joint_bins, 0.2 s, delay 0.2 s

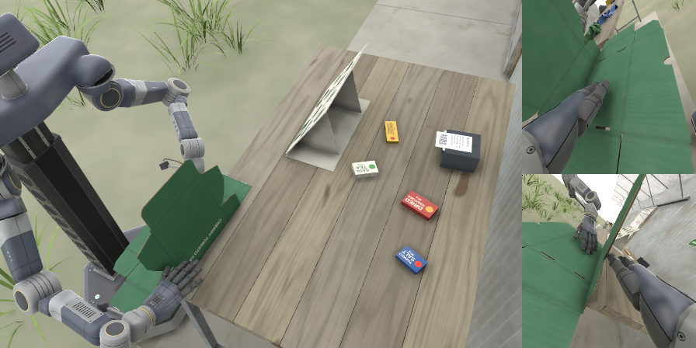R joints 37 49 -42 55 91 -90 -85, 547 -171 859, 4 40 -92, 9 91 40, 31, tips 59 103 75, 27 144 97, 4 154 102, -17 145 98, -39 121 88. L joints 70 54 -107 105 69 -45 -28, 416 114 797, 6 -9 -99, -48 87 -11, 31, tips 55 -104 74, 27 -145 95, 5 -154 101, -19 -144 98, -40 -123 85. Torso joints 551. Base. Camera 1052 -436 1922, -35 54 -76, 89 45 -9

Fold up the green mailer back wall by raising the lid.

153 121 126 138 128 128 130 81 125 129 128 128 128 128 128 128 128 128 128 128 128 128 128 128 128 128 128 128 128 128 43 128 128 128 128 128 128 127 129 129 129 128 128 128 128 128 128 128 128 128
